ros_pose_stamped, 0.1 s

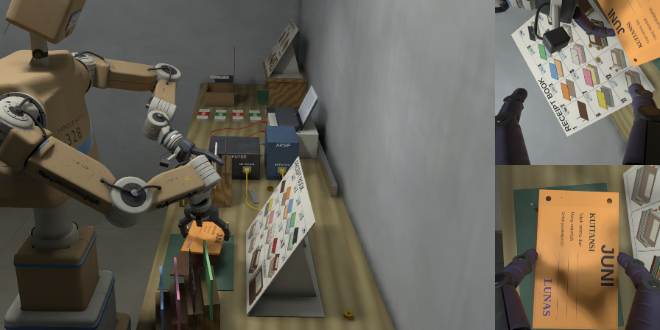R 425 2 86, 7 46 -88, 99 -13 1, 99, tips 0 -58 146, 0 58 147. L 444 75 234, 74 -45 -49, -26 48 -84, 126, tips 0 75 146, 0 -74 146. Base. Camera 510 -1379 859, 2 93 -37, 100 -1 2
right_pose: {position: {x: 0.4247, y: 0.0024, z: 0.0860}, orientation: {x: -0.729, y: -0.640, z: -0.183, w: 0.156}}
right_gripper: {position: 0.0993}
right_thumb: {thumb_x: 0.0000, thumb_y: -0.0581, thumb_z: 0.1463}
right_index: {index_x: 0.0000, index_y: 0.0578, index_z: 0.1470}
left_pose: {position: {x: 0.4437, y: 0.0746, z: 0.2341}, orientation: {x: -0.312, y: 0.805, z: -0.400, w: 0.306}}
left_gripper: {position: 0.1261}
left_thumb: {thumb_x: 0.0000, thumb_y: 0.0747, thumb_z: 0.1461}
left_index: {index_x: 0.0000, index_y: -0.0741, index_z: 0.1463}
base: {forward: 0.0000, left: 0.0000, turn_left: 0.000}

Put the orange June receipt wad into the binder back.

right_pose: {position: {x: 0.4145, y: 0.0040, z: 0.0864}, orientation: {x: -0.729, y: -0.640, z: -0.183, w: 0.156}}
right_gripper: {position: 0.0843}
right_thumb: {thumb_x: 0.0000, thumb_y: -0.0432, thumb_z: 0.1472}
right_index: {index_x: 0.0000, index_y: 0.0378, index_z: 0.1475}
left_pose: {position: {x: 0.4436, y: 0.0747, z: 0.2340}, orientation: {x: -0.313, y: 0.805, z: -0.400, w: 0.306}}
left_thumb: {thumb_x: 0.0000, thumb_y: 0.0750, thumb_z: 0.1453}
left_index: {index_x: 0.0000, index_y: -0.0736, index_z: 0.1461}
base: {forward: 0.0001, left: -0.0001, turn_left: 0.000}
